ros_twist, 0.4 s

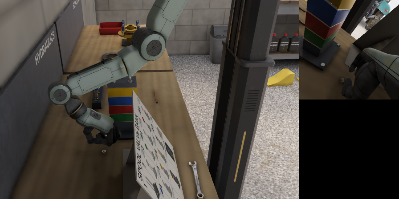R 442 182 46, -1 0 -100, -100 7 1, 11, tips 22 35 129, 24 78 130, 8 53 89, -13 49 80. Base. Camera 340 1043 733, -7 -86 -50, -100 8 1

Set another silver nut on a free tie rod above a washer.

twist: {linear: {x: -0.001, y: 0.001, z: -0.005}, angular: {x: 0.00, y: 0.00, z: 0.02}}
gripper: {position: 0.011}
thumb: {thumb_x: 0.000, thumb_y: 0.000, thumb_z: 0.000}
index: {index_x: 0.000, index_y: 0.000, index_z: 0.000}
middle: {middle_x: 0.000, middle_y: 0.000, middle_z: 0.000}
ring: {ring_x: 0.000, ring_y: 0.000, ring_z: 0.000}
cmd_vel: {linear: {x: 0.000, y: 0.000}, angular: {z: 0.000}}
